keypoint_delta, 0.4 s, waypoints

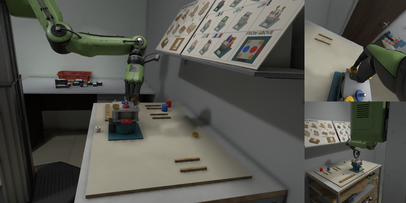R -47 214 678, 0 100 -1, -6 -1 -100, 10, tips 17 29 124, 15 62 125, 7 45 62, -10 43 56. Base. Camera 1193, 2 30 95, 100 -7 0

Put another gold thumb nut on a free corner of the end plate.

R500510500498500490503500509t500513496i502488496m500500500r500500500
